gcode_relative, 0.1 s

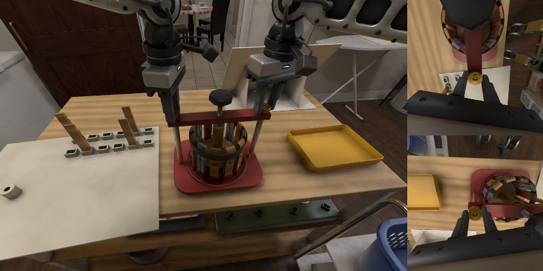R 489 -109 220, 0 0 -100, -45 89 0, 29. L 441 111 221, 0 0 -100, -100 7 0, 31. Base. Head 5 44. Camera 122 7 462, 71 7 -70, 10 -100 0

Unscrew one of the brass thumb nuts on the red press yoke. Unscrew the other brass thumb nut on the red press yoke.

T1 G91 G1 X0.0 Y0.0 Z0.0 A0.0 B0.0 C0.2 S0.1
T2 G91 G1 X0.4 Y0.0 Z0.0 A0.0 B0.0 C0.2 S0.0
